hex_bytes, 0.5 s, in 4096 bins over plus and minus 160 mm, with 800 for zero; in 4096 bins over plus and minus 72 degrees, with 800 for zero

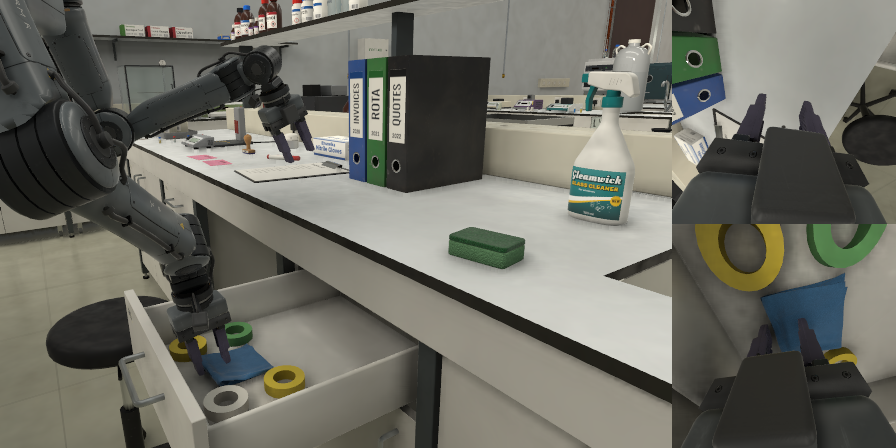R -237 480 769, 13 99 8, 83 -15 53, 40. L -90 143 1115, 33 92 21, -78 39 -49, 49. Base. Camera 505, 0 28 96, 100 2 0

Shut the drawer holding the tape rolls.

7F48166CE80C8078019D380080080080080080079C800800800
